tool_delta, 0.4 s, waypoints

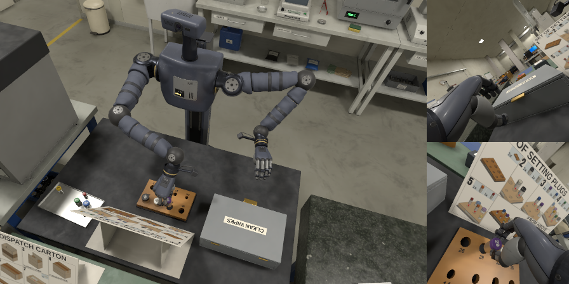R -133 1110 569, 0 100 0, -45 0 -89, 20, tips 15 29 124, 24 65 126, 5 63 125, -10 43 56, -22 41 51. L 266 1048 672, -5 70 -72, 4 72 69, 50, tips 15 -15 124, 21 -79 126, 4 -79 125, -12 -80 122, -27 -82 110. Base. Camera 2005, 5 77 63, 100 -6 0

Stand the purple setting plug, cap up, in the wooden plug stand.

R501500516500501499486t503527490i497485495m500488495r500499500l500500500 L502500500500499501499t500499500i500500500m500500500r500500500l500500500 B500500501
